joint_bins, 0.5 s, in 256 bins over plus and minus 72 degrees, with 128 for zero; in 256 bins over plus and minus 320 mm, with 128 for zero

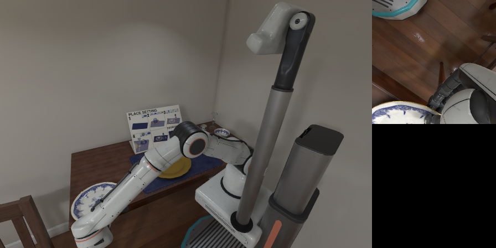R joints -77 52 77 -57 66 -84, 389 570 13, 91 -20 -36, -35 9 -93, 0, tips 22 56 176, 30 75 177, 6 75 177, -18 73 173, -39 74 155. Torso joints 453. Base. Camera -213 643 770, 65 -61 -46, -67 -74 4

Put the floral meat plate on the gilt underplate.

124 129 128 111 139 135 1 128 128 128 128 128 128 128 128 128 128 128 128 128 128 128 128 128 128 128
